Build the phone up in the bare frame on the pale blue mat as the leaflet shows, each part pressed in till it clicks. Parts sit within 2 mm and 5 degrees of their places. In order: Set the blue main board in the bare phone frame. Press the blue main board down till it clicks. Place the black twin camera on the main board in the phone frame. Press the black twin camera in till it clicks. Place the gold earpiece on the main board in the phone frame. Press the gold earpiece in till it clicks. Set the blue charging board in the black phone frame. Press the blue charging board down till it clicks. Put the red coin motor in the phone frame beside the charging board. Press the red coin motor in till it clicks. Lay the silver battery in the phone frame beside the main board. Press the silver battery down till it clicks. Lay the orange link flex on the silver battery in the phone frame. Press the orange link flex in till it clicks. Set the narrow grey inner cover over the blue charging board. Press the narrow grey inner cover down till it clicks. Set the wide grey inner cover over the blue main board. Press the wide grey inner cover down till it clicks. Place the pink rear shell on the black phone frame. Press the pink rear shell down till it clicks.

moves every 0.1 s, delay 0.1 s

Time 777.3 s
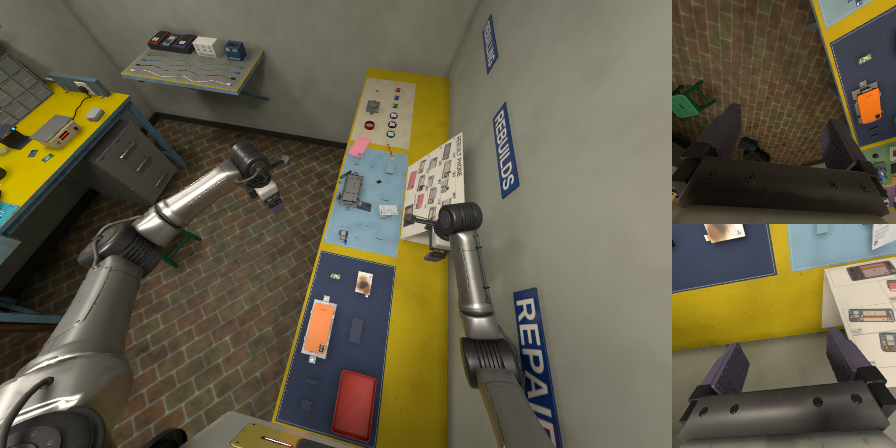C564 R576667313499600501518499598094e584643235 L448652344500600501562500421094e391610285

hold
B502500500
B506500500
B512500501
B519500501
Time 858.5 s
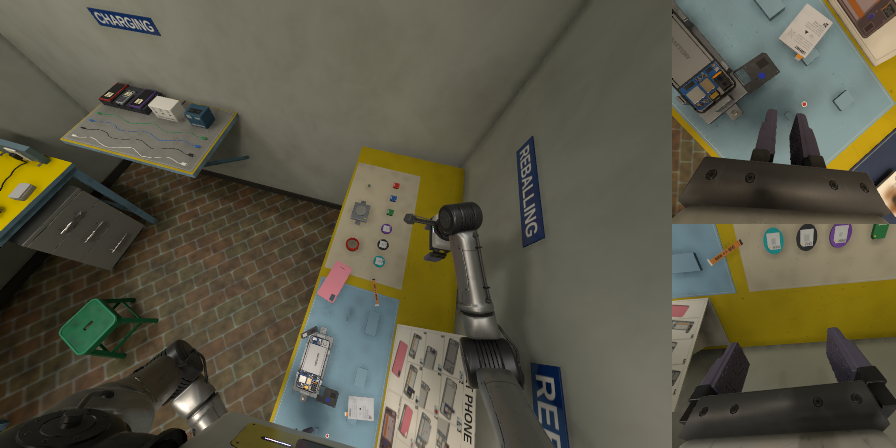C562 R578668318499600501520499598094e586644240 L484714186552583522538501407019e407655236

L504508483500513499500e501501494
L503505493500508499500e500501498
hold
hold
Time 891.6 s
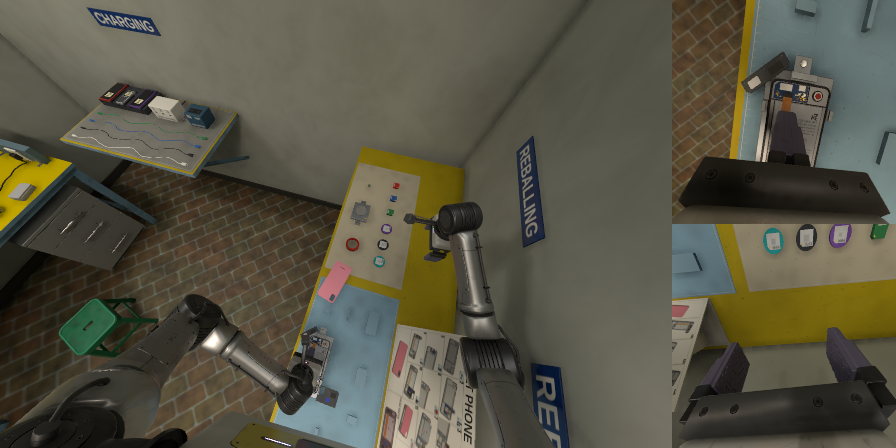C562 R578668319499600501520499598094e586644240 L481725240513589544596500471000e414649262

L500482507497487497540
L501482510496480495540
L500485514495473493540
L500489515495470492540
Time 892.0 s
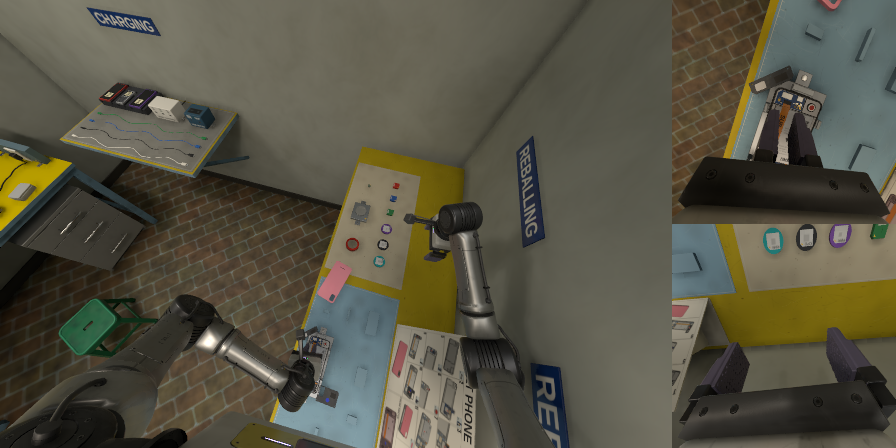C562 R578668319499600501520499598094e586644240 L481717244509590542600494493019e411648262

L500494514495471492540
L499497511497474493540e494501493
L499500508498480494536
L499502505499486495500
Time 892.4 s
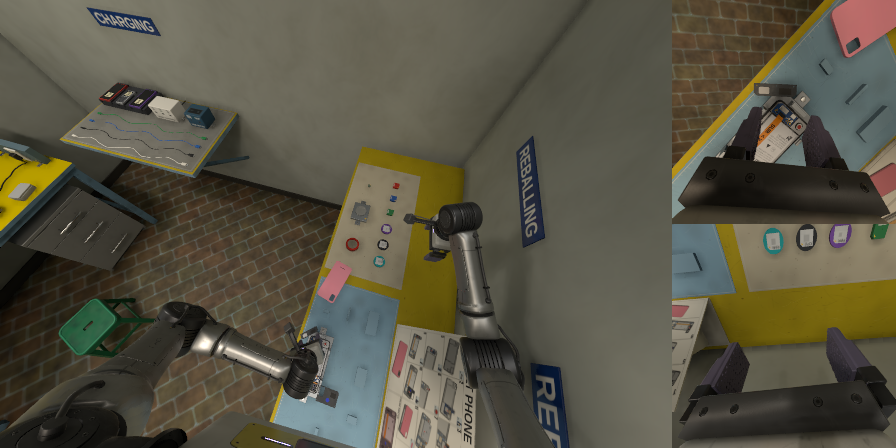C562 R578668319499600501520499598094e586644240 L481715249502592539593484533055e407648258

L498502502500492497500
hold
hold
hold
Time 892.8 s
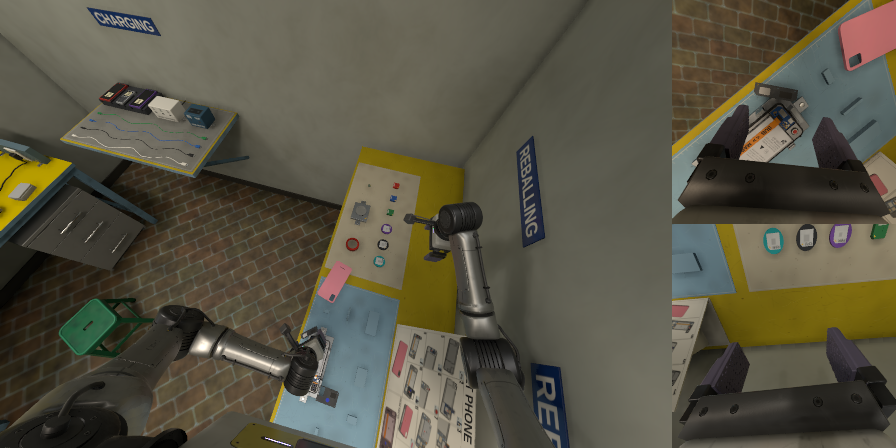C562 R578668319499600501520499598094e586644240 L481715250502592538588481542078e406649256

L497505507501500502500
L493510514501500504500
L491516519502501505500
L491519518503501505500
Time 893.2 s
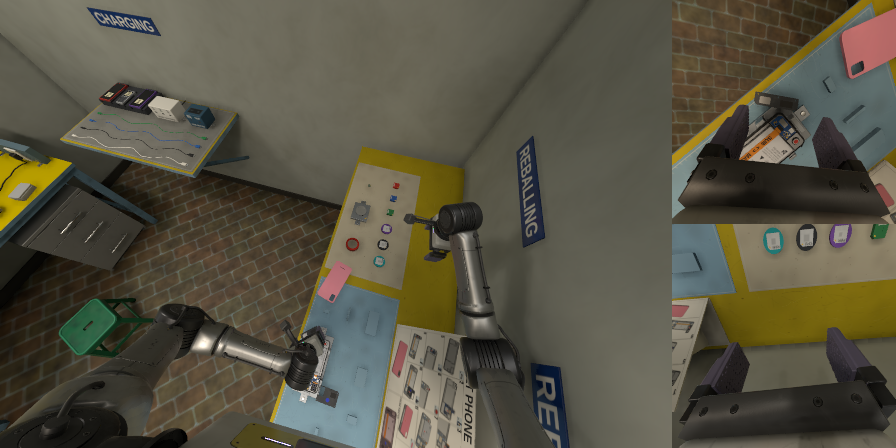C562 R578668319499600501520499598094e586644240 L479718254498592540589483542078e406648257

L492520515503501504500
L494519512502500503500
L496517508501500502500
L498515505
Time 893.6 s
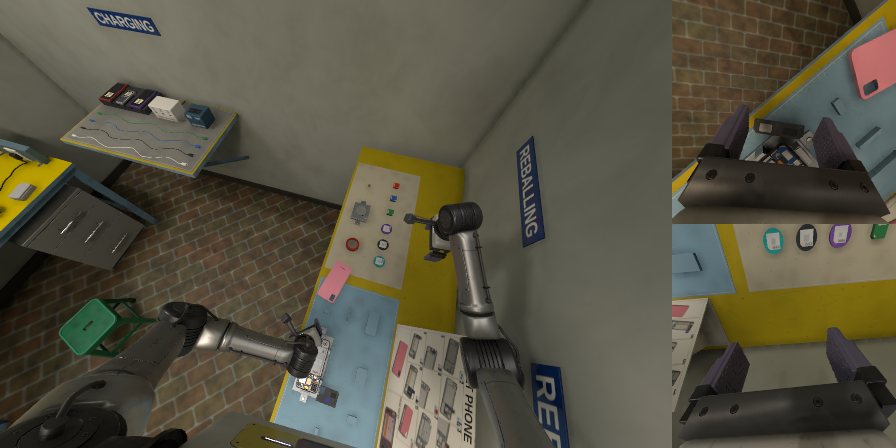C562 R578668319499600501520499598094e586644240 L476727260494590543590487541078e407649258

L499512502
L499508501
L500504500
hold
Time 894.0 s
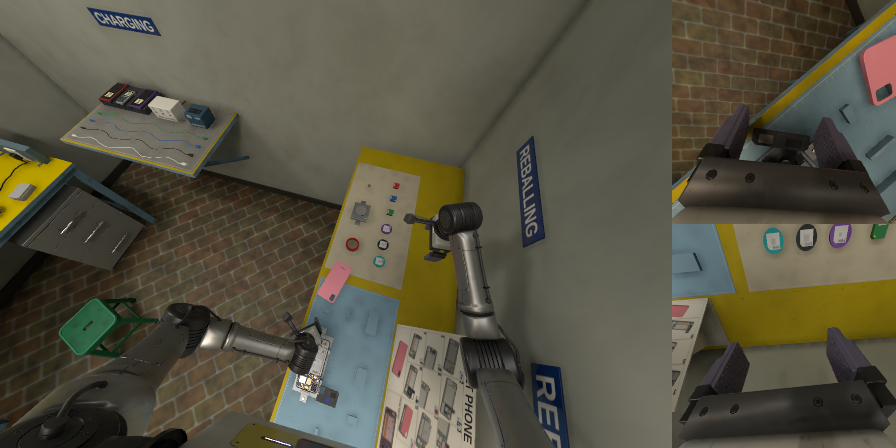C562 R578668319499600501520499598094e586644240 L475731261493590543590487541078e409650258

hold
L500500500500500500497
L500500500500500500496
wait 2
L500500500500500500497
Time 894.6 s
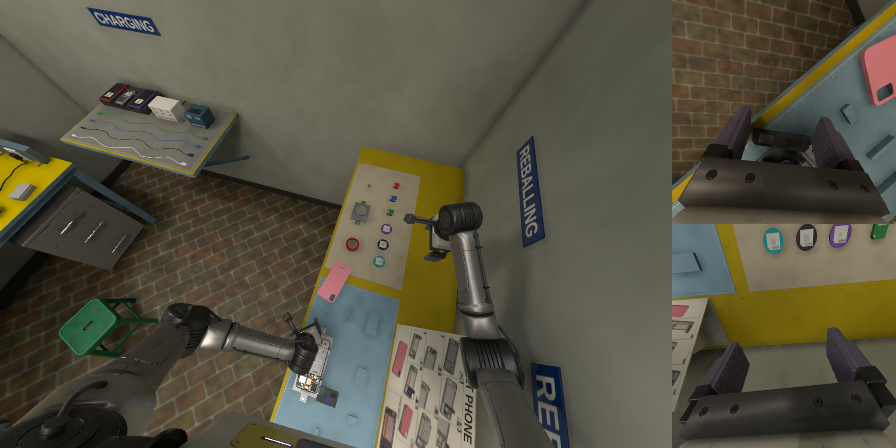C562 R578668319499600501520499598094e586644240 L475731260493590543591487541074e409650258

hold
L500500500500500500497
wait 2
L500500500500500500497
L500495500
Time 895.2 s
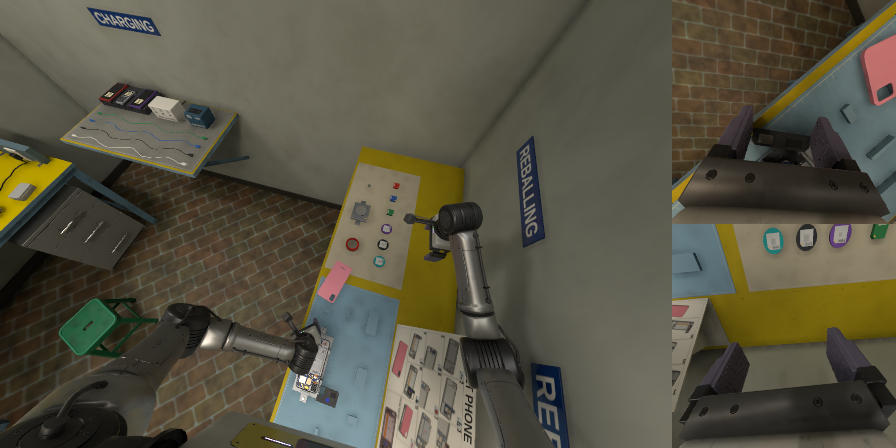C562 R578668319499600501520499598094e586644240 L475731260493590543591487541068e409650258

L501487500500500500496
L502480501500494500508
L503479500499483501500
L505482498496473500500e507505493
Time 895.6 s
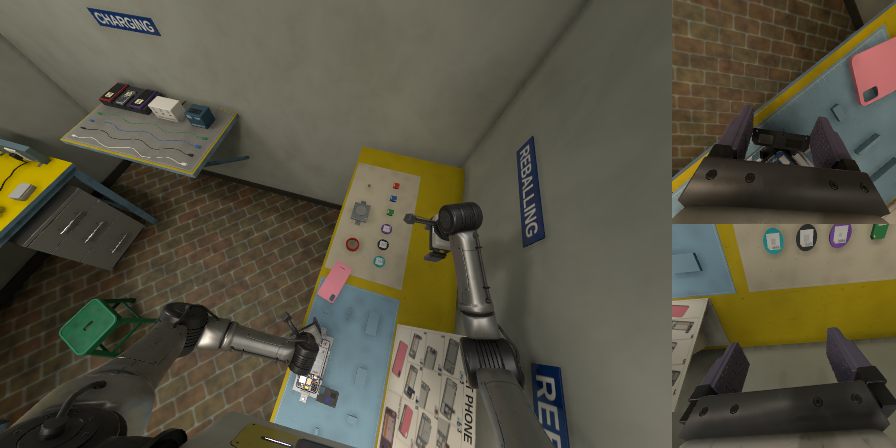C562 R578668319499600501520499598094e586644240 L476726261492590543589487543068e408649258

L505486496493467498500e508506490
L504489497491464495500e504506487
L504492496491464493500
L505494495492464491500
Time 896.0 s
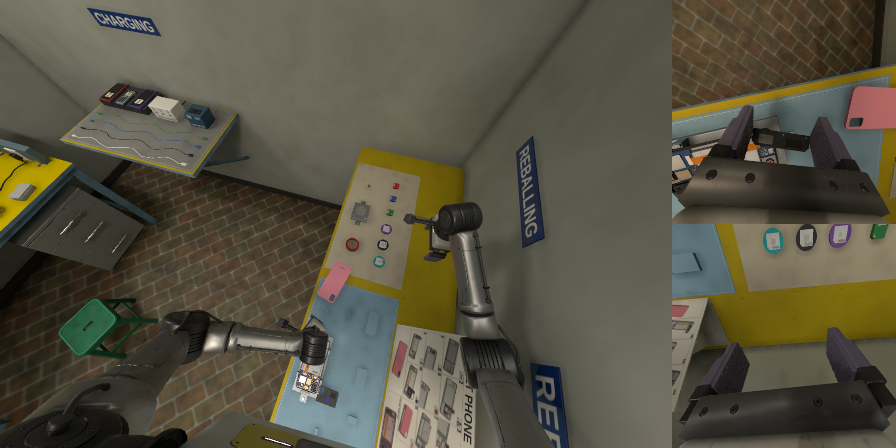C562 R578668319499600501520499598094e586644240 L478720260479594527561491579068e410651254

L507495495493463491500
L507496495495462494500
L508496494497462498500
L509497494497463503500
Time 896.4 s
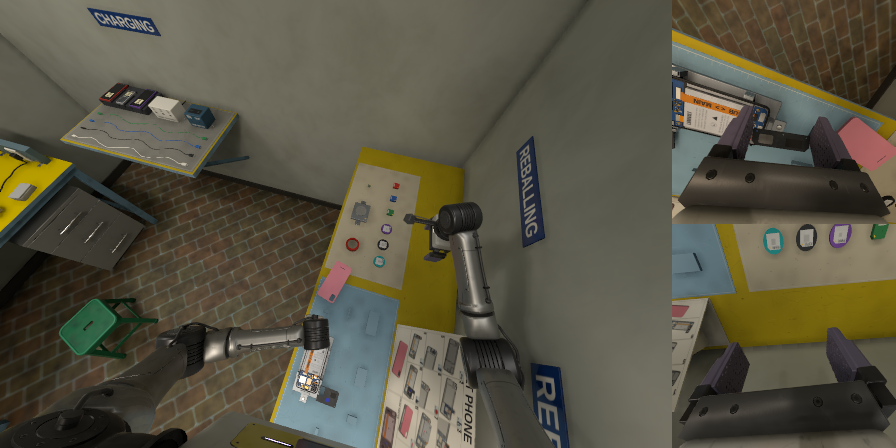C562 R578668319499600501520499598094e586644240 L480717257481598504503496600068e410654246

L509497494495464507500
L509497495493464511500
L509497496491465513500
L510498496488466513500
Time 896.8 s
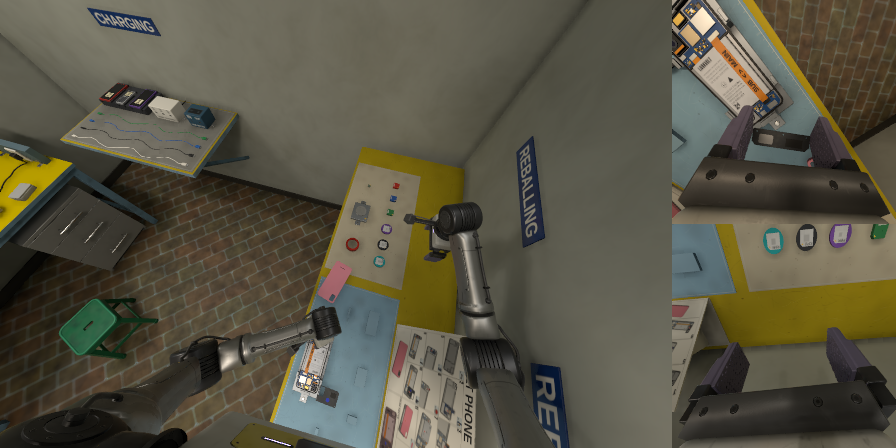C562 R578668319499600501520499598094e586644240 L484716255474596487457501591068e419658237

L510499497486467511500
L509500497487468509500
L508502497489469506500
L506503498492473502500
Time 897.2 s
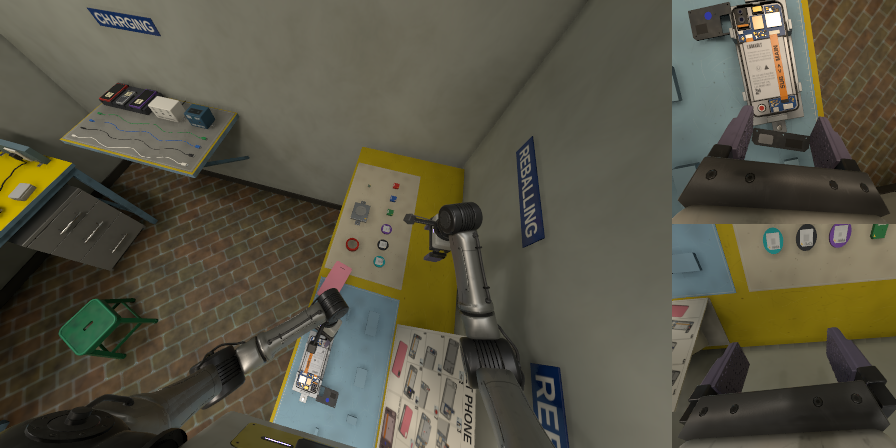C562 R578668319499600501520499598094e586644240 L488716253474584453416505554068e432661233

L504504499495479500500
L502503499497487500500
hold
L500500500500499500500
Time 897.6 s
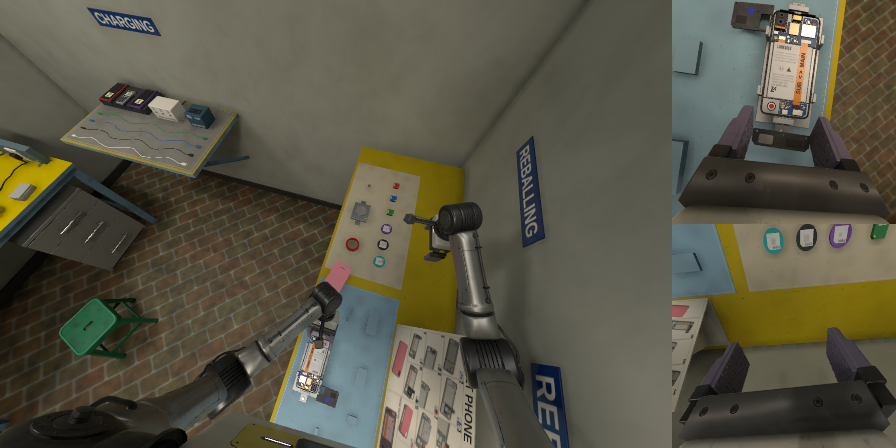C562 R578668319499600501520499598094e586644240 L490717253487580441405507530068e435661228

hold
hold
L498503492
L495506484500499500500
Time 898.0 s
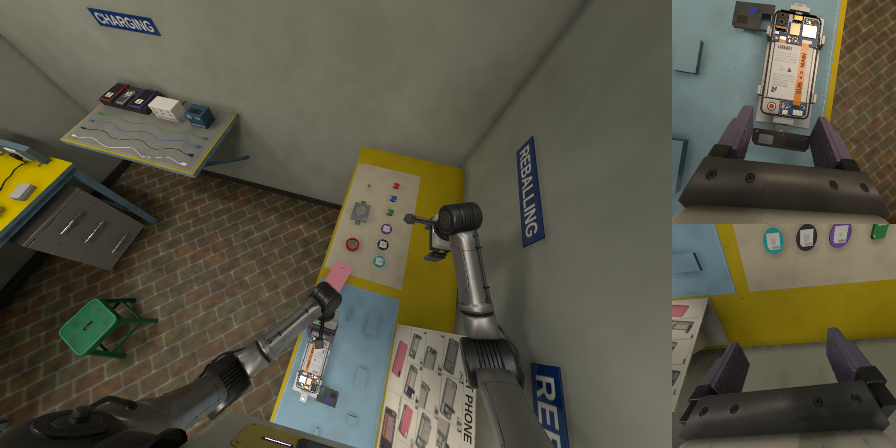C562 R578668319499600501520499598094e586644240 L490717253488580442405507529068e435661228

L493509480
L494511483
L496511488501500499500
L497511491
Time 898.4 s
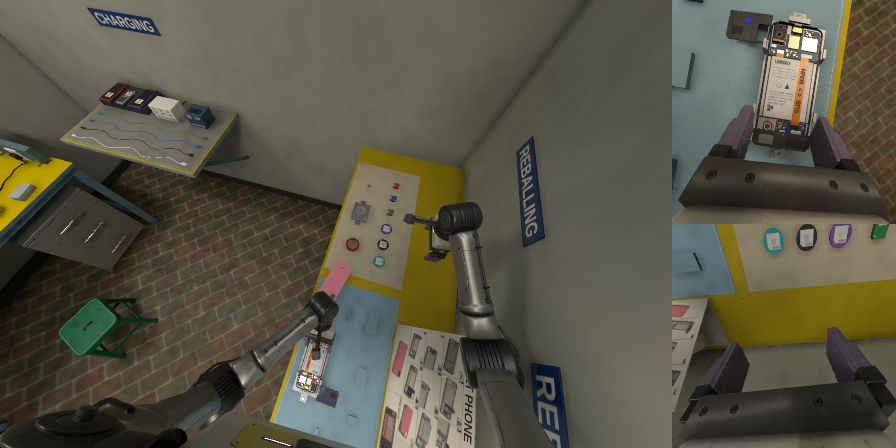C562 R578668319499600501520499598094e586644240 L487721245488580441404507528068e433661223

L497509494
L499507497
L500504500
hold
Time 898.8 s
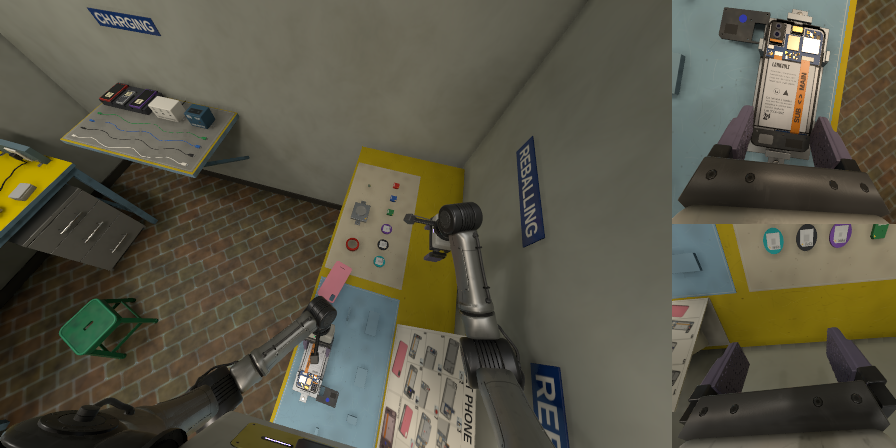C562 R578668319499600501520499598094e586644240 L486725243488581442404507528068e431661221

hold
L500502500500500499510
L500501500500500499507
hold
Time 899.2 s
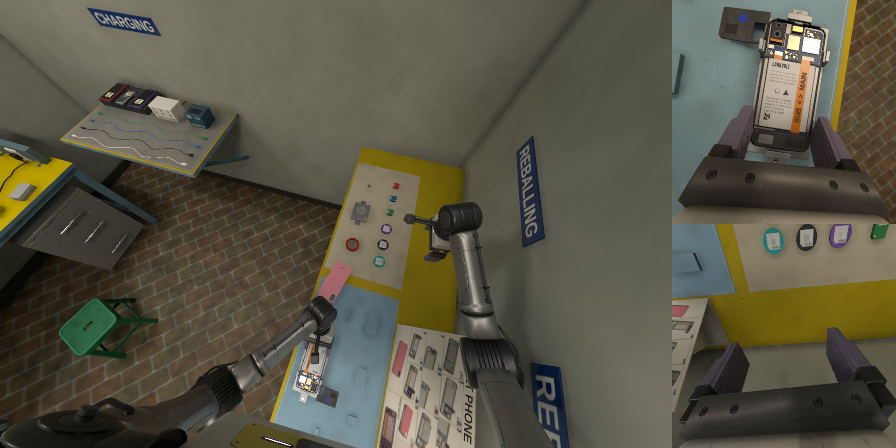C562 R578668319499600501520499598094e586644240 L486725243488581442404507528068e432661221

L500502500
L500498500
L501492501
L500491500
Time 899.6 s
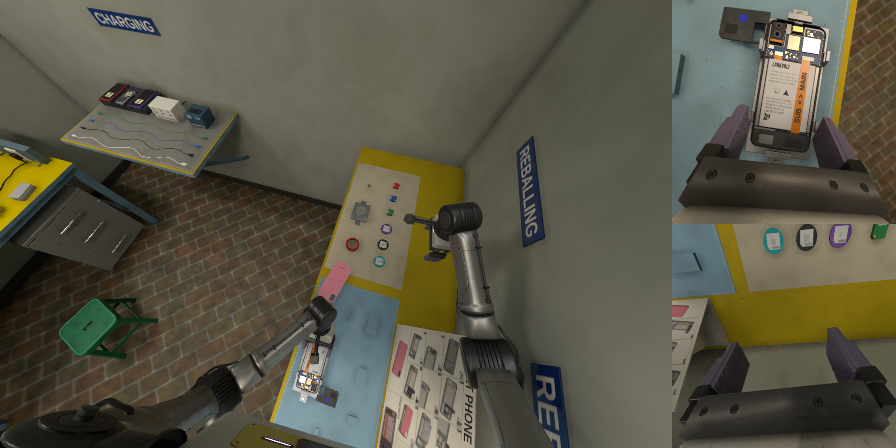C562 R578668319499600501520499598094e586644240 L486724243489581442404507528076e432661221

hold
L500499500
hold
hold
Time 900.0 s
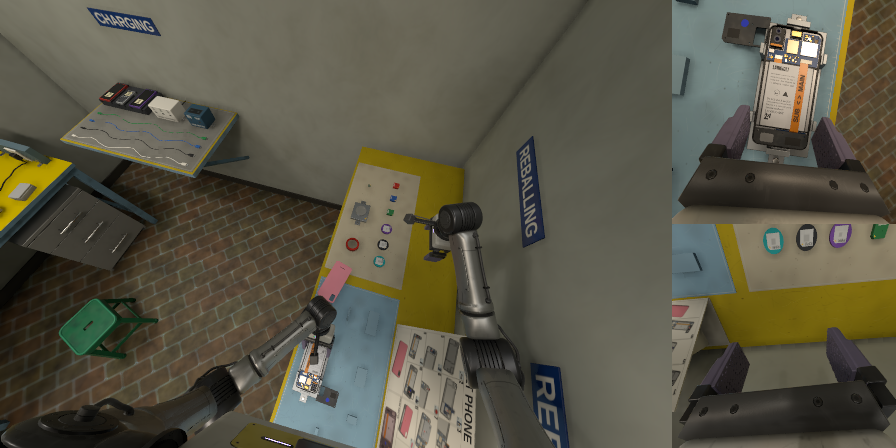C562 R578668319499600501520499598094e586644240 L486722243489581442404507528075e431661221

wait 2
L501501500500500501460
L501501501500500503460
L501501501501500503460
L500500502501500503500
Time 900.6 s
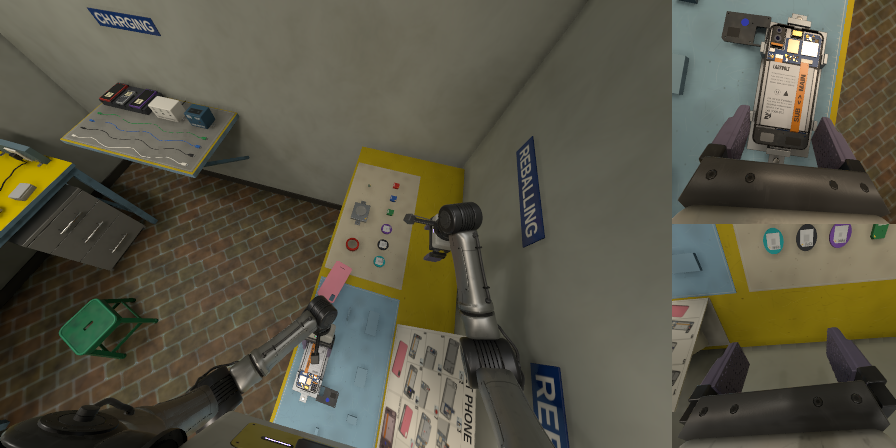C562 R578668319499600501520499598094e586644240 L487723243487580442404505528075e432661221

L500501501501500503500
L501501501501500502460
L501501501500500502460
L500501501500500502460
